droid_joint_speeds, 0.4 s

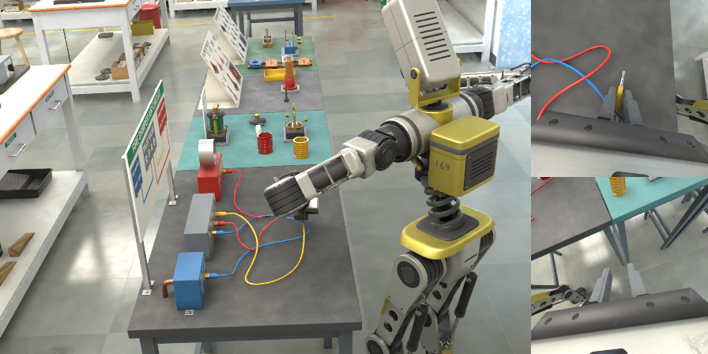R joints 76 94 -84 123 -84 43 -16, 410 -313 156, 49 41 -77, 64 -77 0, 28. L joints -1 86 -36 133 -125 30 8, 335 237 40, 43 -44 -79, -72 -69 -1, 14. Torso joints 462. Base. Camera -1005 1377 1088, 71 -53 -46, -62 -78 -6

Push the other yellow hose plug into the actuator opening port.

[0.00, 0.00, 0.00, 0.00, 0.00, 0.00, 0.00, 0.74, 0.19, -0.56, 0.17, -0.06, -0.53, 0.74, 0.80, 1.00, 0.000, 0.000, 0.000, 0.000]
